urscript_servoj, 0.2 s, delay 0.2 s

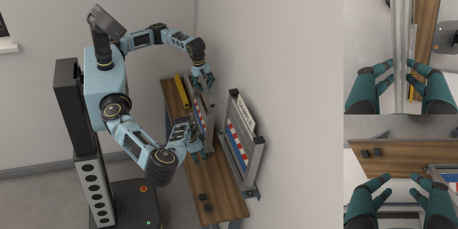R joints 102 69 -122 137 57 -66 -15, 396 -225 192, 33 1 -95, -1 100 0, 39, tips 19 -28 131, 19 27 131, -19 27 131, -19 -27 131. L joints 83 32 -73 105 76 -97 69, 489 79 327, 22 -5 -97, -98 -1 -22, 19, tips 19 18 129, 19 -17 129, -19 -17 129, -19 18 130. Torso joints 762. Base. Camera 125 -1087 1309, 12 71 -69, 98 -19 -1
servoj([1.7735, 1.2085, -2.1376, 2.3925, 0.9978, -1.1549, -0.2582]) # right
rq_move(167) # right
set_thumb([0.019, -0.028, 0.131]) # right
set_index([0.019, 0.027, 0.131]) # right
set_middle([-0.019, 0.027, 0.131]) # right
set_ring([-0.019, -0.027, 0.131]) # right
servoj([1.4491, 0.5660, -1.2721, 1.8277, 1.3328, -1.6988, 1.2110]) # left
rq_move(212) # left
set_thumb([0.019, 0.018, 0.129]) # left
set_index([0.019, -0.017, 0.129]) # left
set_middle([-0.019, -0.017, 0.129]) # left
set_ring([-0.019, 0.018, 0.130]) # left
set_torso([0.762])
set_base([0.000, 0.000, 0.0000])

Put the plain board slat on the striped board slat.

set_ring([-0.019, -0.028, 0.131]) # right
servoj([1.4231, 0.5825, -1.2845, 1.8410, 1.3098, -1.6746, 1.2076]) # left
rq_move(246) # left
set_thumb([0.019, -0.006, 0.117]) # left
set_index([0.019, 0.019, 0.107]) # left
set_middle([-0.019, 0.019, 0.107]) # left
set_ring([-0.019, -0.020, 0.106]) # left
